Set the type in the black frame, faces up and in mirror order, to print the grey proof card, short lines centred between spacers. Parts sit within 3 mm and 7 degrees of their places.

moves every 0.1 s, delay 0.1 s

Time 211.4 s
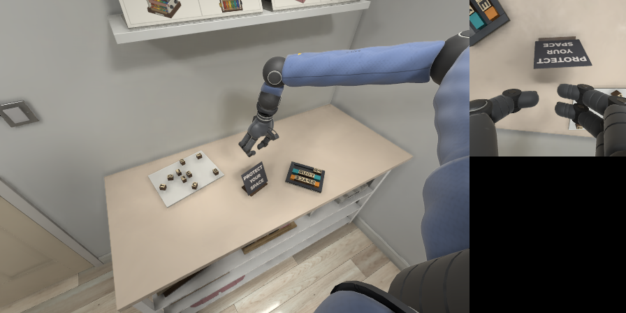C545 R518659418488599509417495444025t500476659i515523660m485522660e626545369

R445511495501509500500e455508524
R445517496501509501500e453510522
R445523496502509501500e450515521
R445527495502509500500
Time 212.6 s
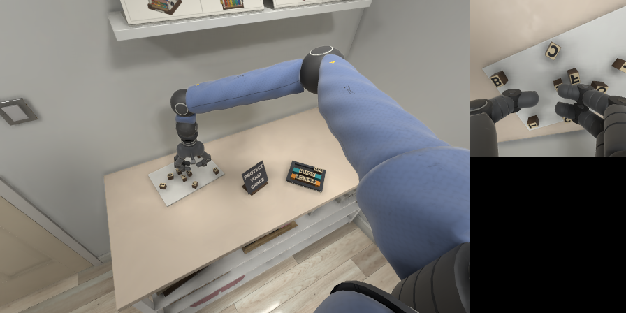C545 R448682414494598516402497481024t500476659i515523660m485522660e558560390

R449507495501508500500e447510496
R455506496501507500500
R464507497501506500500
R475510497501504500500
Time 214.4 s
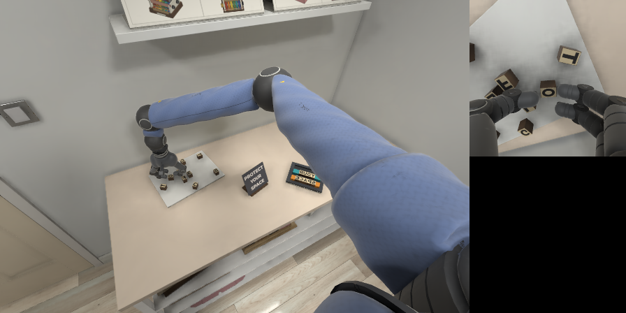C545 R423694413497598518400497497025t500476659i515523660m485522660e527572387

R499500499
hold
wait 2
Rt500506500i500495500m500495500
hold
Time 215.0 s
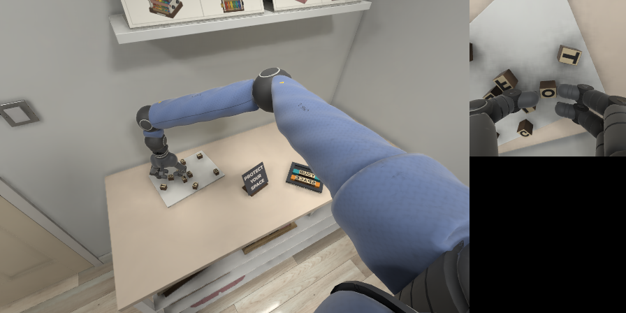C545 R423695413497598518400497497025t500476659i515523660m485522660e526572387

Ri500495500m500495500
Rt500499500i500499500m500500499
Rt500500498i500498499m500500499
Rt500502497i500497498m500499499
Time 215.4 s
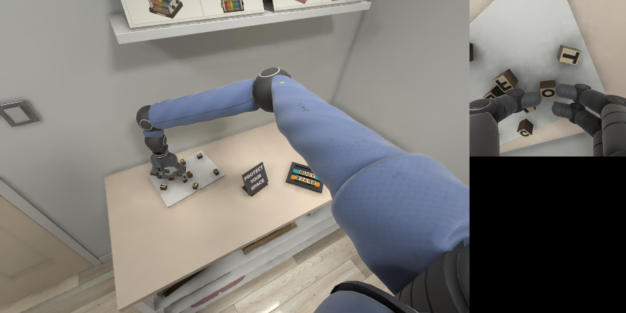C545 R423695413497598518400497497017t500479659i515519660m485517660e526572387

R500498498t500503498
R500496498m500498500
R500492499i500496499
R499488499t500503499
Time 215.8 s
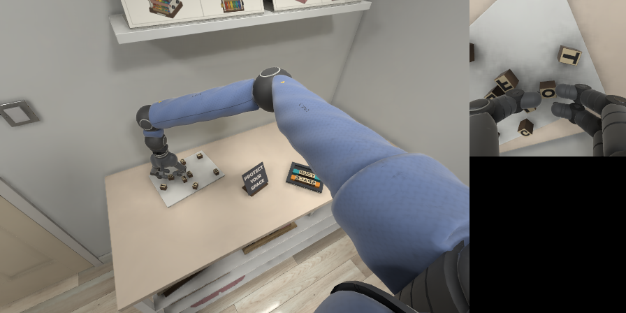C545 R423694413497598518400497497016t500480658i515520660m485516659e527572387

R499485499
R499482499
R503479499e503486502
R508479499500499499500t500503499i500495498m500499500e508487502
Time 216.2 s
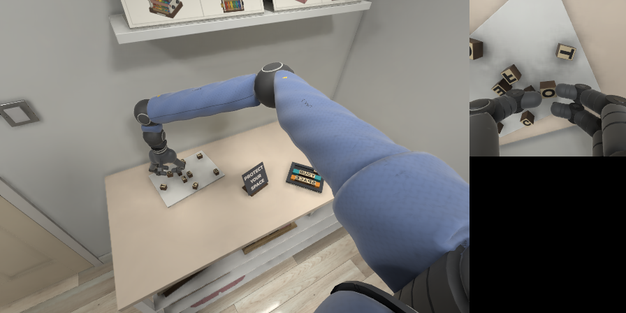C545 R423688413497598519400497497015t500480658i515520661m485516659e528569388

R517482500500497500500e519489504
R527487500500495500500
R539490501500494500500
R547490502499492500500
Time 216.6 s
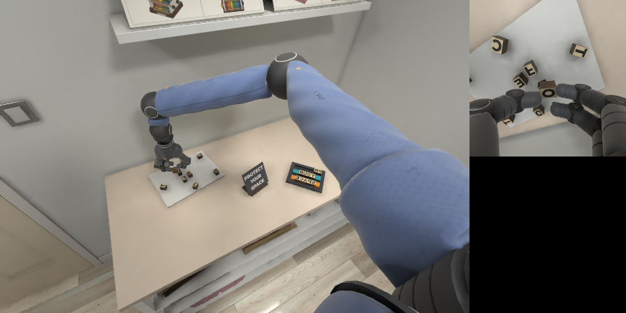C545 R432681414496598519400497492015t500480658i515520661m485515659e536563389

R552492503499491500500
R553492503499491500500e557492500
R553489502499491500500e558491497
R552486502499491500500e558488495
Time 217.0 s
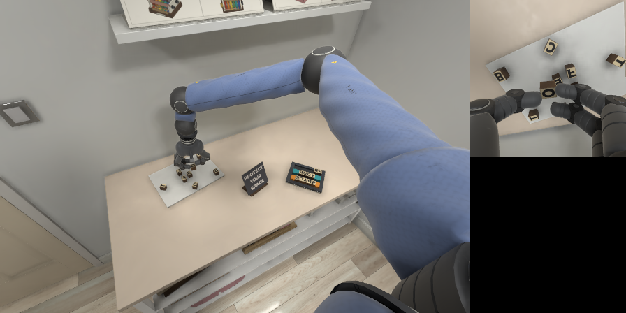C545 R453678415493598518402496479015t500480658i515520661m485515659e559560390

R552483503499491500500
R553482502498492500500
R552476503499492500500i500494497m500499500
R552476502499491500500
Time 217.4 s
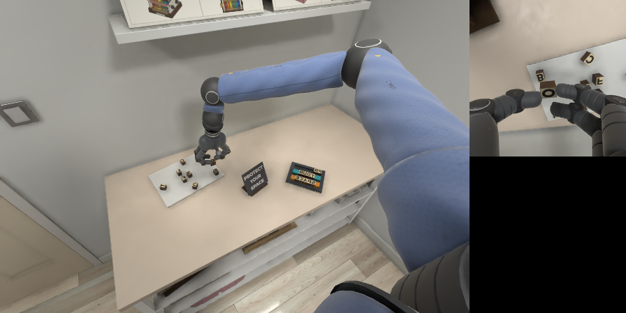C545 R476671417490598515406495467015t500480658i515520661m485515659e583554387

R552475503499491500500e554484482
R553477503499491500500e552485480
R552480503499491500500e550490478
R552487502498491500500e548495477
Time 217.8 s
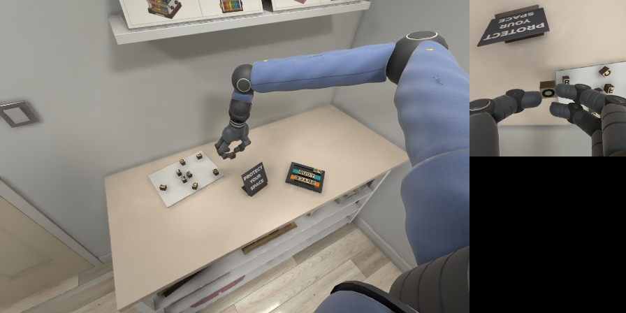C545 R498662418487598513411494454015t500480659i515520661m485514659e606548379

R553492503499491500500e544497476
R553495503499492499500
R553499502499492499500
R552498503499491500500
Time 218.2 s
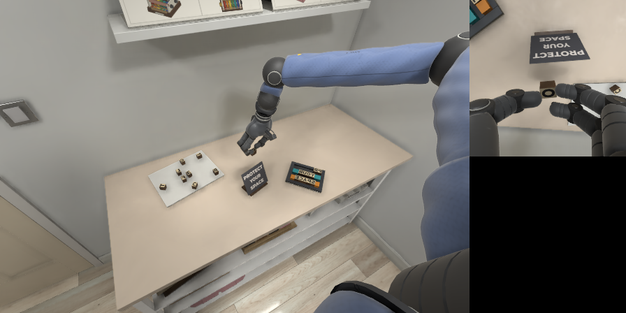C545 R520658420485598510418493444015t500480659i515520661m485514659e626545369

R552501502499491500500
R552503502499491500500e532502475
R552508503499491499500e528503477
R552514503499491499500e526505478
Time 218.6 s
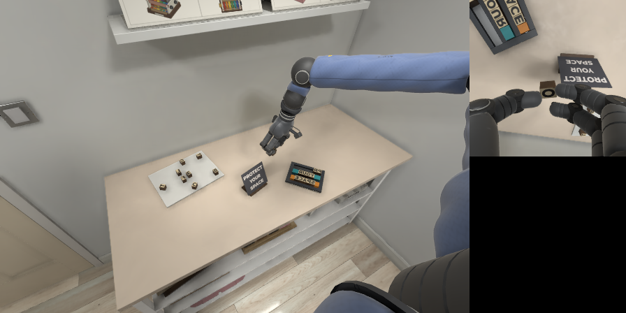C545 R543660421483598506426492433015t500480659i515520661m485514659e641548358

R552519502499492499500e523510479
R553520503500492500500e521507479
R553523502500491500500
R552523502500491500500
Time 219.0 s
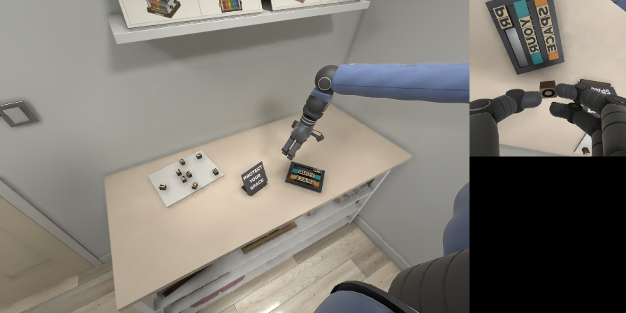C545 R565669423483598503436491424015t500480659i515520661m485514659e652550348

R549524502500492499500
R542523503500493499500
R533523501500495500500
R523521500500496500500
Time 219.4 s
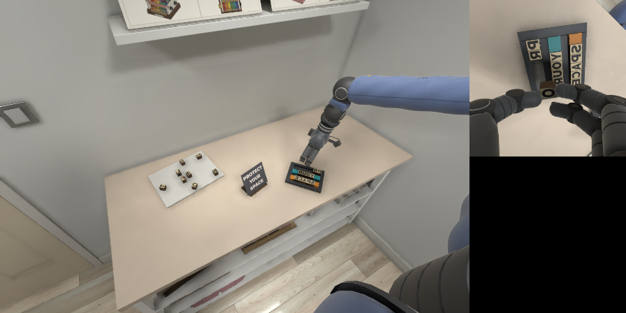C545 R585680424483598500445490417015t500480659i515520661m485514659e657554342

R514518499
R507514500500499499500
R503510499
hold
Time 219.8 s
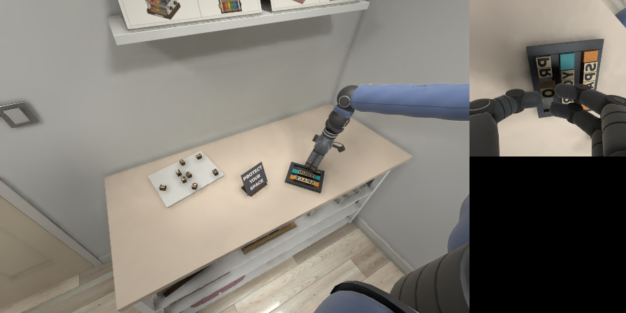C545 R591688425483599499447490416015t500480659i515520661m485514659e658556341

R499499499501500500500
hold
hold
hold
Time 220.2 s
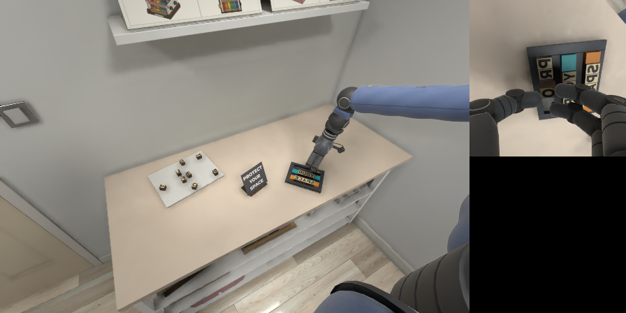C545 R591689425483599499448490415015t500480659i515520661m485514659e658557341

hold
R499498499
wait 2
R499501499499500500500
R499505499498500499500e491499510
R499508499
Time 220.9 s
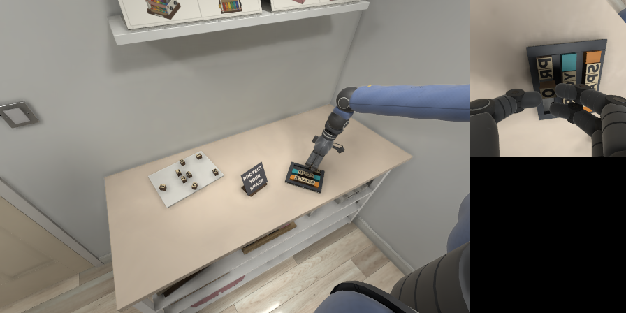C545 R591690425483599498447489416015t500480659i515520661m485514659e657557342

R500506499
R501505498
R501502499
hold
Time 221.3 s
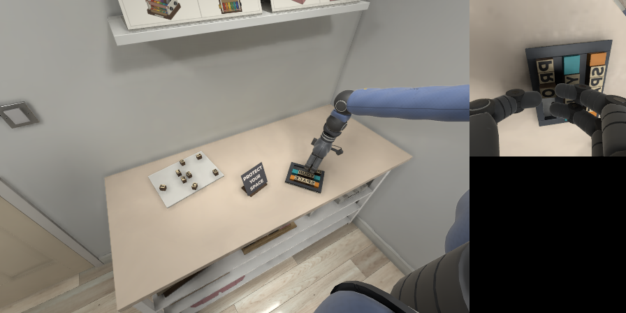C545 R591693425484599497447489416015t500480659i515520661m485514659e656557344

R500500500
R499500499502500500500
R499500498503500499500
R499501497504500498500
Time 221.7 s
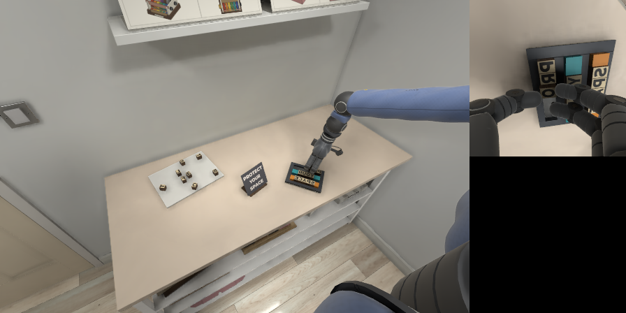C545 R591694425484599499447490415015t500480659i515520660m485514659e656558343

R499502497
R500503497502500499500
R500502499
R500501499501500500500
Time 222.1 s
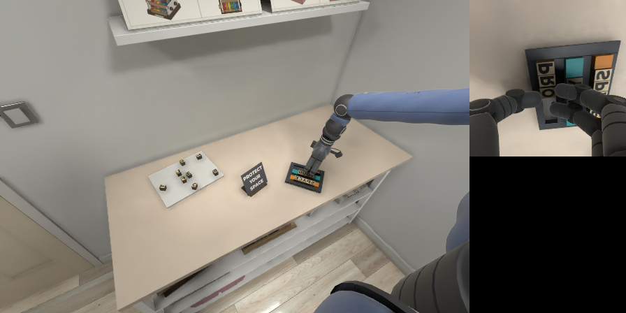C545 R591696424486599502447495415015t500480659i515519660m485514659e657558342

R499499499
hold
hold
Rt500503500i500495498
Rt500501500i500498499
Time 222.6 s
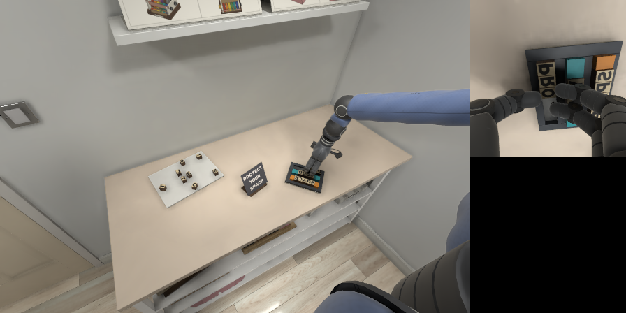C545 R591696425486599503447495415015t500480659i515519660m485514659e657558342

Rt500499500i500501500m500501500
Rt500498499i500503500m500503500
Rt500496499i500504500m500504500
Ri500504500m500504500
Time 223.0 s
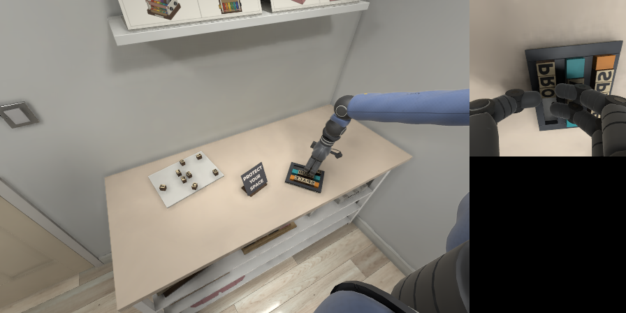C545 R591696425486599503447495415016t500479659i515520660m485515659e657558342

Ri500504500
Ri500504501
hold
R499496499
R499493499i500503501
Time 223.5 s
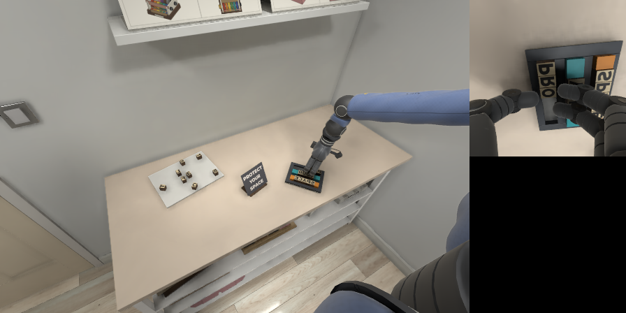C545 R591696425486599503447495415023t500475658i515523660m485519659e657558342

R499489498i500501500m500502500
R499484498i500498500m500503501
R494475500i500497500m500503501
R486469501500501500500
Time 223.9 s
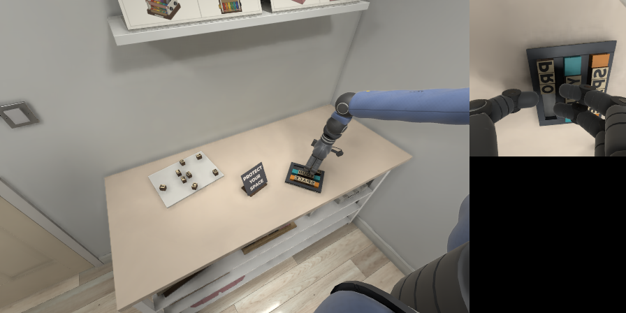C545 R591692424486599503447495415025t500475658i515525660m485520659e658557341

R475470504500503500500t500501500
R465475505500504500500m500501500e487493516
R454479508500505500500e480493524
R447480509501506500500e476493526
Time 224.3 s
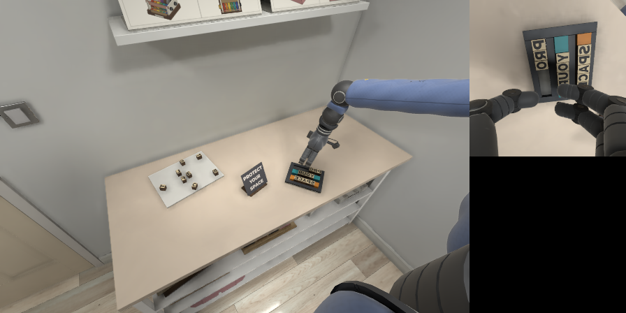C545 R581681426485599504444495417024t500476658i515523660m485522660e656554344

R444482509501506500500
R444483509501506500500
R444483509500506501500
R445483508500506501500
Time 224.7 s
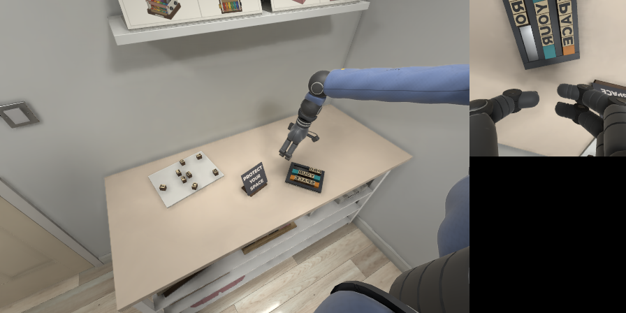C545 R559674431486599506437496422024t500476658i515523660m485522660e645552355

R445485509501506501500
R444490509501506500500e461496528
R444497509501507500500e459497528
R444502509501507500500
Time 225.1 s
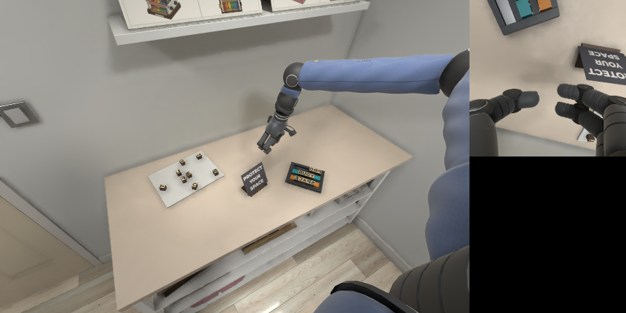C545 R536668435486599508430496428024t500476658i515523660m485522660e630550366

R445509508501506501500
R445514508501506501500
R445516508501506500500
R445517509501506500500e449513522
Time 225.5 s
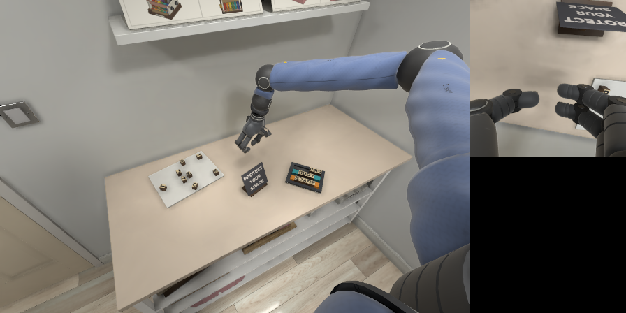C545 R513673439487599510424496435024t500476658i515523660m485522660e612553377

R445517509502506501500e450514519
R445515509502506501500e450515516
R445511509502506501500e449512514
R445511508501506500500
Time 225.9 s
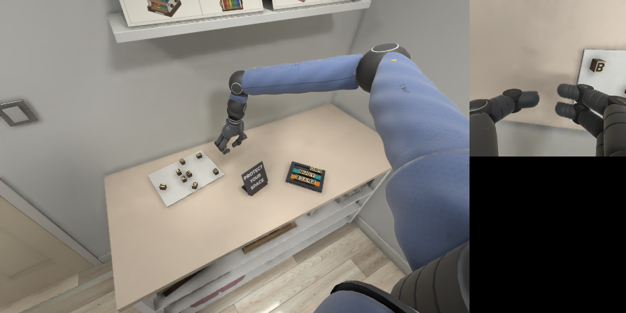C545 R490679444487599512418497443024t500476658i515523660m485522660e591557385

R445508509502507500500
R445507508502507500500
R452509506501505500500
R460509506501504500500
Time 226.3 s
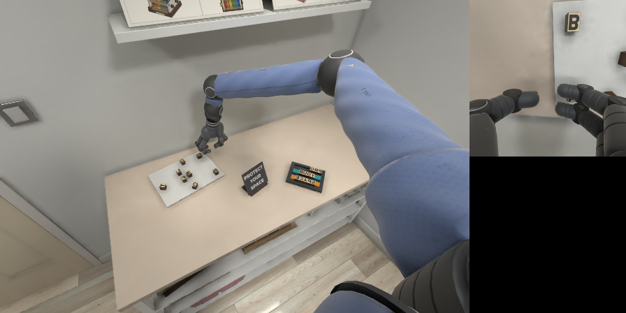C545 R467684448489598514413497451024t500476658i515523660m485522660e568562389

R471509505502504501500
R480508502
R490506501501501500500
R494503500
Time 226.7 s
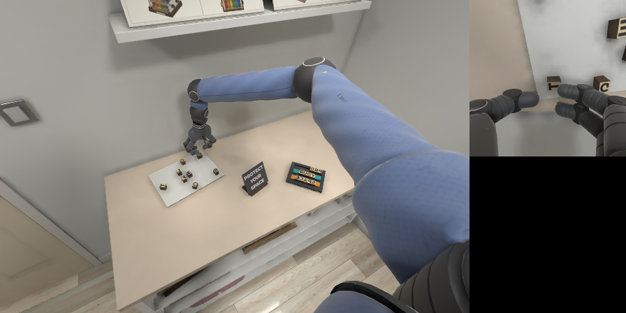C545 R454688450489598515411497455024t500476658i515523660m485522660e554567390

R497501499
hold
R500499498
hold
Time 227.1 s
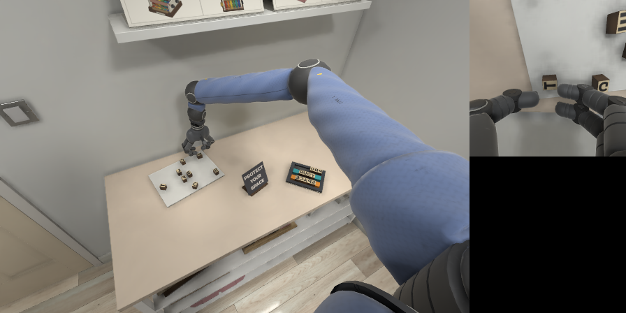C545 R452690450490598516411498455024t500476658i515523660m485522660e552567390

hold
hold
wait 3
R499502497e497501499
R499505496
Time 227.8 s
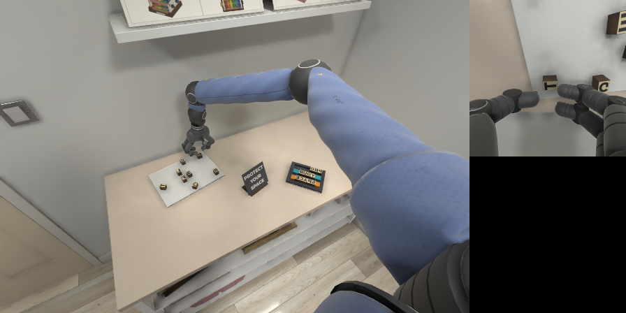C545 R452690450490598516411498455024t500476658i515523660m485522660e552568390

R498507497
R499507497
R499505498
R500503498
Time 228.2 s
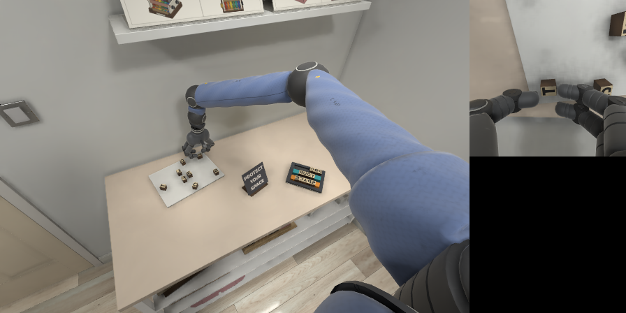C545 R452694450490598516411498455024t500476658i515523660m485522660e551569390

hold
hold
R499498499
hold
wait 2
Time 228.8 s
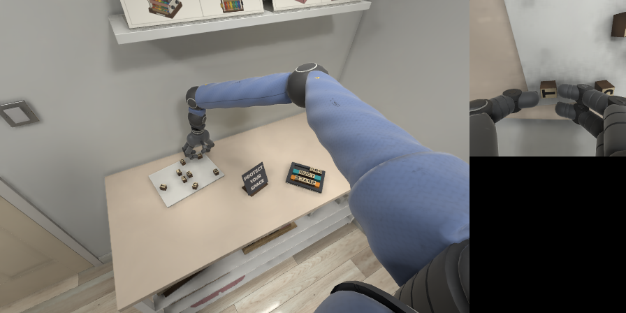C545 R452695450490598516411498455024t500476658i515523660m485522660e551570390

Rt500505500i500495500m500495500
hold
Ri500495500m500495500
Rt500499500i500499499m500501500
Rt500500499i500498498m500500499
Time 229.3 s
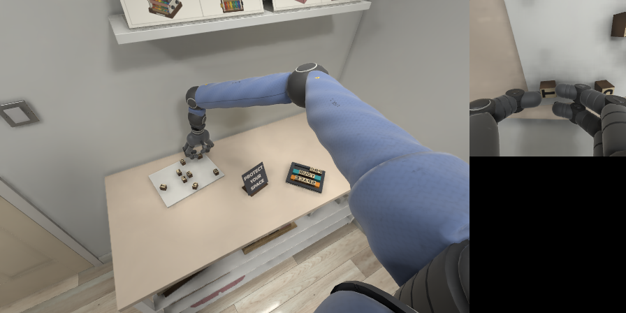C545 R452695450490598516411498455017t500480659i515520661m485517660e551570390

Rt500502498i500497498m500499499
R500498499
R500496499t500503498i500497499m500498499
R499492499t500503499i500496499
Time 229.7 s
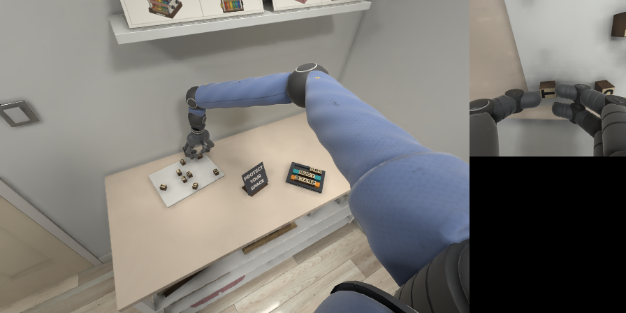C545 R452695450490598516411498455017t500479658i515519660m485517659e551570390

R499488498
R500484498m500499500
R500481499t500503499
R503479499
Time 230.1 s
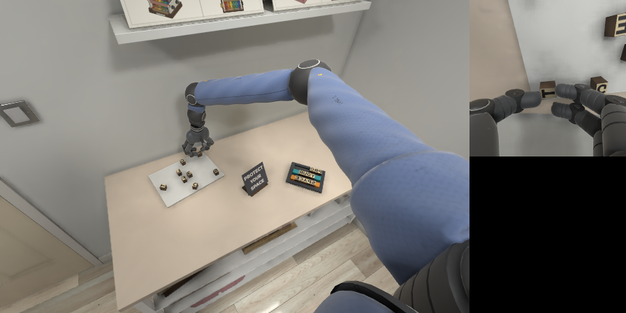C545 R452690449490598516411498455016t500480658i515519661m485516658e552568390

R507479497500499500500
R517481496499498500500
R528485494499497500500e528489499
R539489493499496500500
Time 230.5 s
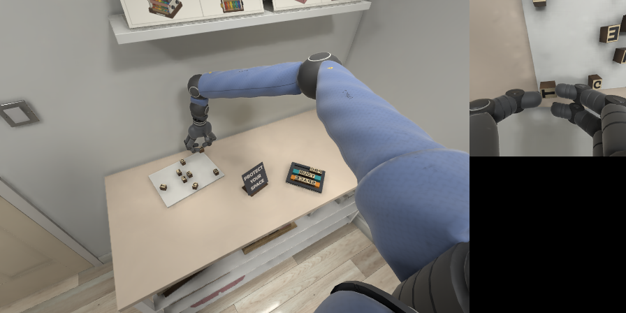C545 R457682449489598515411497454016t500480658i515520661m485516659e558563390

R547490491499494500500
R552491490499494500500
R553490490499494500500
R553489490498494500500e550491488
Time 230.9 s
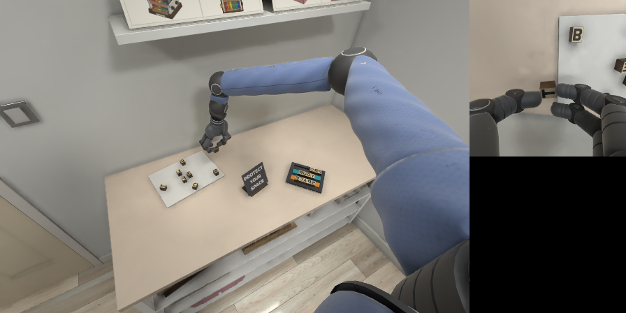C545 R477679445488598514415497447016t500480658i515520661m485516659e577559388

R552487490498493500500e549489486
R552485490498493500500e547491486
R553486489498494500500t500503499i500494498e547493484
R553483491499494500500e546490482
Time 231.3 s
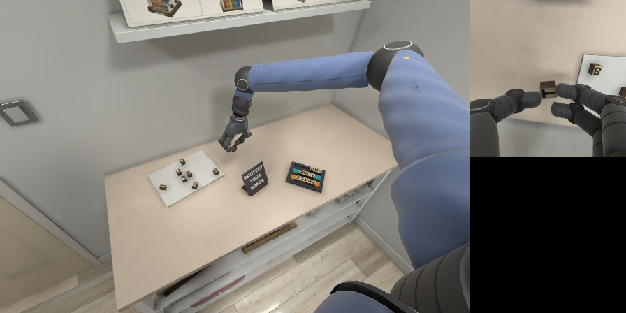C545 R499673441486598511421495439016t500480658i515520661m485516659e599554382

R553485490499494500500
R552490489498494499500
R552492490498494499500
R552494491498494500500
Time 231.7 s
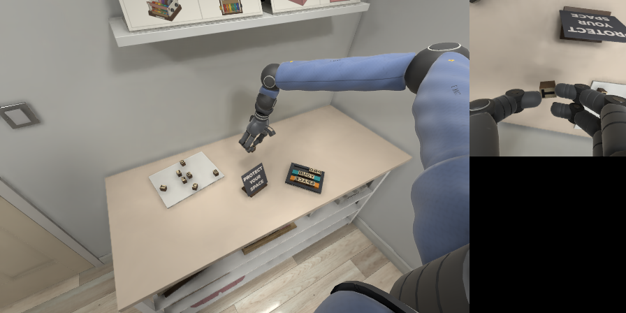C545 R522670437485599508427494432016t500479659i515519661m485516659e618552374

R553499490498493500500e536498477
R553502490499493500500e532498477
R552503490499494499500
R552504490499494499500
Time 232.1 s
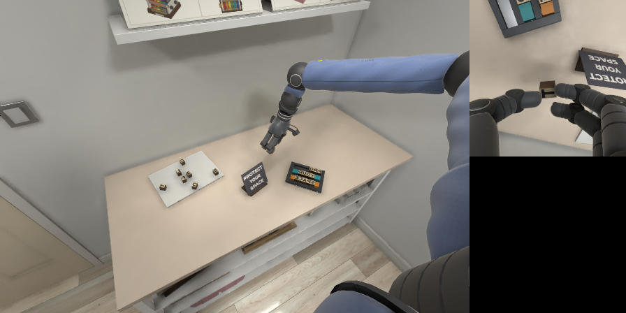C545 R544669434484599505434493425016t500479659i515519661m485516659e634551363

R552509489499494499500
R553511490499494500500
R553513490498494500500
R549516491499494499500
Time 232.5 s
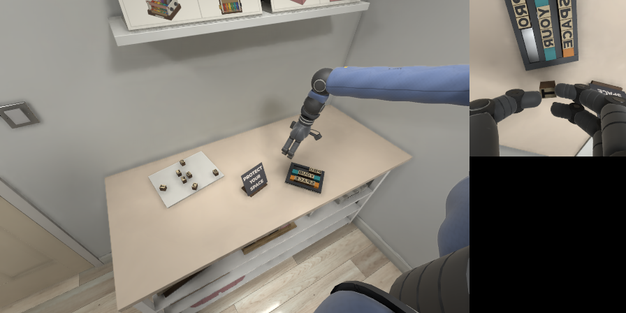C545 R567674430484599502441492420016t500479659i515519661m485516659e647552352

R542520492499495499500
R533521493499496499500
R523520495e504505496
R514518496500499500500e501503500
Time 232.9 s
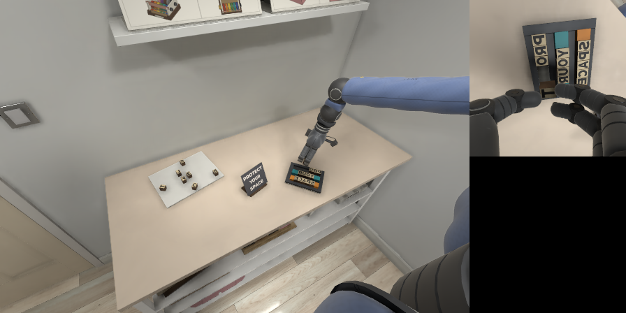C545 R583683427484599499447490416016t500479659i515519661m485516659e654555346

R507514498501499500500
R503509498
hold
hold
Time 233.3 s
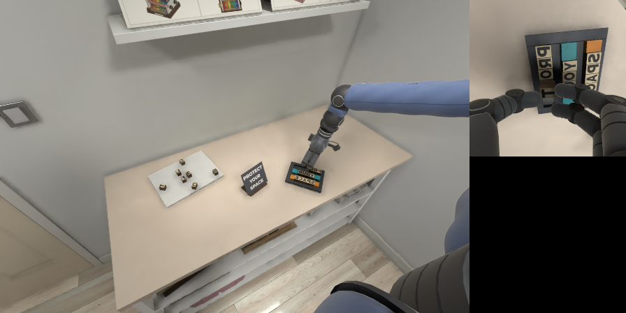C545 R587688427484599499447491415016t500479659i515519661m485516659e655555345

hold
hold
hold
R499498499
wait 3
R499502499500500499500
R499505498501501499500
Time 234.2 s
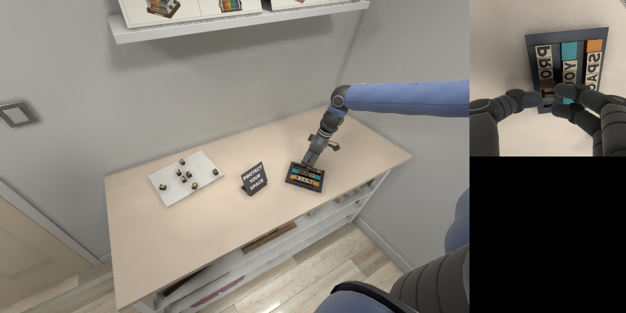C545 R586688427484599499447491415016t500479659i515519661m485516659e655555345

R499507498501501499500
R500506498
R500505498
R500503499
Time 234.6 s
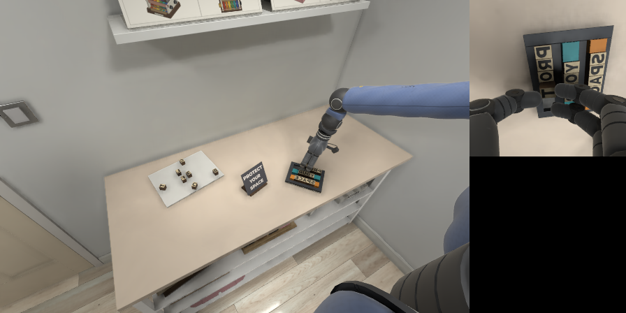C545 R586691426485599500447492416016t500479659i515519661m485516659e654557346

hold
R500499500
R500499499502500499500
R499500498503500499500
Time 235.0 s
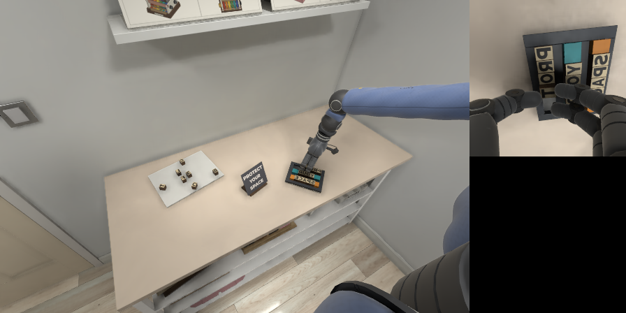C545 R587693427485599500446492416016t500479659i515519661m485516659e654557346

R499501497503500499500
R500503497503500498500
R500503498
R499502498502500500500
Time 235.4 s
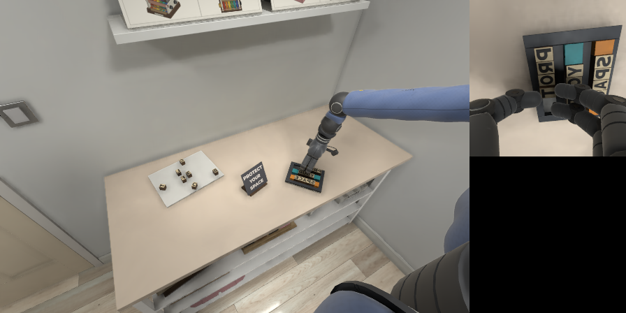C545 R587694426487599504446497416016t500479659i515519661m485516659e655558345

hold
hold
hold
hold
